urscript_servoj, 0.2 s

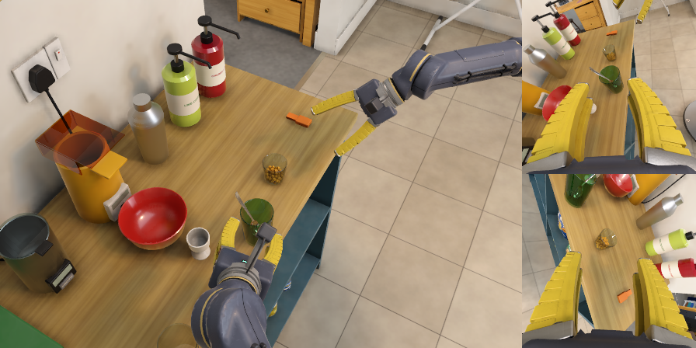R joints 67 51 -70 101 77 -48 169, 733 -220 139, 64 49 -59, 77 -41 50, 85. L joints 71 41 -68 82 129 -56 133, 740 128 184, 29 -82 -49, -95 -20 -23, 61. Camera 509 535 960, 29 -55 -78, -89 -46 0
servoj([1.1629, 0.8920, -1.2241, 1.7618, 1.3362, -0.8372, 2.9579]) # right
rq_move(57) # right
servoj([1.2373, 0.7136, -1.1879, 1.4299, 2.2533, -0.9810, 2.3194]) # left
rq_move(115) # left

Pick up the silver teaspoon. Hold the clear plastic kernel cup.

servoj([1.0350, 0.8630, -1.0682, 1.7681, 1.2810, -0.8534, 3.0150]) # right
rq_move(58) # right
servoj([1.2098, 0.6977, -1.1664, 1.4058, 2.2766, -0.9361, 2.3262]) # left
rq_move(116) # left
